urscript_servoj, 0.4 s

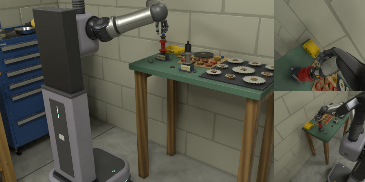R joints 123 60 67 112 -103 -67 56, 522 -178 1031, 0 0 -100, 100 -2 0, 29, tips 13 18 104, 17 59 105, 3 60 105, -10 61 102. Torso joints 747. Base. Camera -961 -1235 1390, 70 60 -38, 64 -77 -3
servoj([2.1486, 1.0534, 1.1713, 1.9526, -1.7898, -1.1746, 0.9687])
rq_move(163)
set_thumb([0.013, 0.018, 0.104])
set_index([0.017, 0.059, 0.105])
set_middle([0.003, 0.060, 0.105])
set_ring([-0.010, 0.061, 0.102])
set_torso([0.747])
set_base([0.000, 0.000, 0.0000])

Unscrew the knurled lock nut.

servoj([2.1442, 1.1591, 1.1960, 1.9799, -1.7898, -1.1895, 0.8881])
rq_move(160)
set_thumb([0.012, 0.018, 0.104])
set_index([0.018, 0.061, 0.105])
set_middle([0.003, 0.061, 0.105])
set_ring([-0.011, 0.061, 0.102])
set_base([0.000, 0.000, 0.0001])
